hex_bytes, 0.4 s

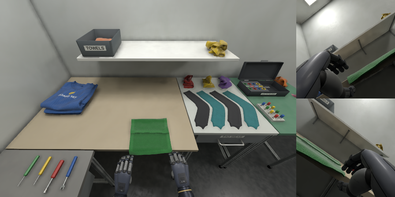R 124 659 231, -11 58 81, -7 -82 57, 26, tips 15 26 124, 21 67 125, 4 67 125, -12 67 121, -27 70 110. L -92 666 217, 13 33 94, -4 94 -33, 45, tips 15 -17 124, 21 -77 126, 4 -77 125, -13 -77 121, -28 -79 109. Base. Head 0 43. Camera 666, 0 68 73, 100 0 0

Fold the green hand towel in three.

7F18D6957800800800BB28008008008008008008008008008008008008008008007E577B9FF6C47F980BA508027F88017FF81E80080081980080081880180081A800800800800800800
